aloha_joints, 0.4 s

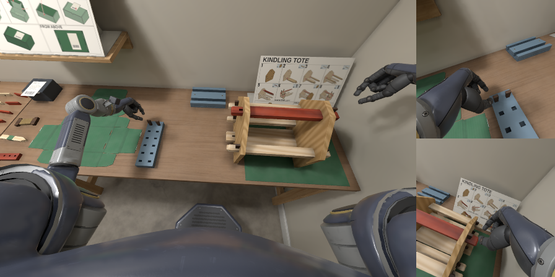R joints 74 67 -39 83 77 -97 1, 468 -441 1199, 0 34 -94, 100 -1 0, 7, tips 15 31 125, 15 62 125, 6 44 74, -10 40 66, -21 39 59. L joints 74 46 -68 77 71 -62 -5, 534 349 963, 1 -43 -90, -100 -1 0, 8, tips 15 -30 124, 15 -63 125, 6 -43 74, -10 -40 66, -21 -39 59. Torso joints 690. Base. Head 4 60. Camera 100 4 1534, 50 3 -87, 6 -100 0
[1.288, 0.806, -1.181, 1.343, 1.235, -1.084, -0.092, 0.09, 0.015, -0.030, 0.124, 0.015, -0.063, 0.125, 0.006, -0.043, 0.074, -0.010, -0.040, 0.066, -0.021, -0.039, 0.059, 1.299, 1.176, -0.682, 1.450, 1.352, -1.697, 0.023, 0.07, 0.015, 0.031, 0.125, 0.015, 0.062, 0.125, 0.006, 0.044, 0.074, -0.010, 0.040, 0.066, -0.021, 0.039, 0.059, 0.690, 0.000, 0.000, 0.000, 0.061, 1.048]

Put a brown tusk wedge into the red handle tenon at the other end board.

[1.287, 0.802, -1.183, 1.342, 1.231, -1.081, -0.092, 0.09, 0.015, -0.031, 0.124, 0.015, -0.063, 0.125, 0.007, -0.044, 0.073, -0.010, -0.040, 0.066, -0.021, -0.039, 0.059, 1.299, 1.176, -0.682, 1.450, 1.352, -1.697, 0.023, 0.07, 0.015, 0.032, 0.125, 0.015, 0.063, 0.125, 0.006, 0.044, 0.074, -0.010, 0.040, 0.066, -0.021, 0.039, 0.059, 0.690, 0.000, 0.000, 0.000, 0.058, 1.047]
